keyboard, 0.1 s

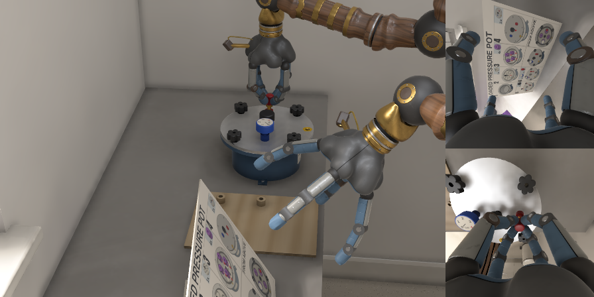R 105 912 1752, 0 100 0, 79 0 61, 14, tips 0 -17 178, 17 0 178, 0 17 178, -17 0 178. L 126 787 1077, -65 76 1, 45 37 82, 195, tips 0 110 179, 110 0 179, 0 -110 179, -110 0 179. Base. Camera 1078, -1 52 85, 100 2 0

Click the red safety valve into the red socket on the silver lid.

R> f1 x14 index 1 0 1 middle 0 1 1 ring -1 0 1
